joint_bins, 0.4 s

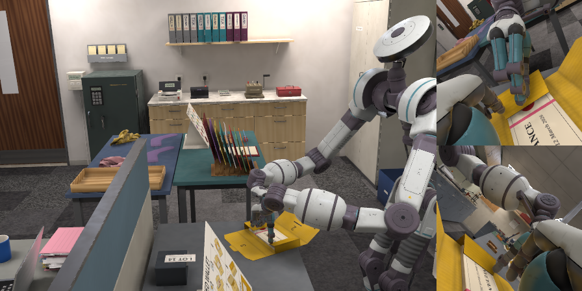R joints 37 27 -32 88 105 -54 -89, 657 3 856, 25 61 -75, -4 78 63, 16, tips 21 32 153, 23 83 155, 8 54 93. L joints 48 29 -37 89 70 -69 -45, 695 77 840, 3 -7 -100, -27 96 -8, 81, tips 22 10 151, 22 -129 153, 9 -54 93. Torso joints 532. Base. Camera 1187 1667 1714, -19 -94 -28, -98 20 -3

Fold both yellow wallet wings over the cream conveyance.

130 135 135 127 134 119 127 35 128 129 129 128 128 128 128 128 128 128 128 128 128 128 128 127 171 128 128 128 128 128 128 128 128 128 128 128 128 128
